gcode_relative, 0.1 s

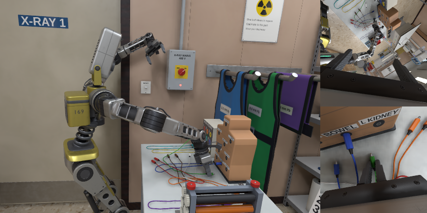R 473 -491 837, 31 -14 -94, -40 -92 0, 11. L 439 46 1391, -10 -78 -62, 51 -58 64, 110. Base. Camera -197 -1172 1385, 47 85 -23, 88 -48 4

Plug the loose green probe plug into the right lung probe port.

T1 G91 G1 X-8.8 Y8.9 Z16.1 A0.0 B0.0 C0.0 S0.0
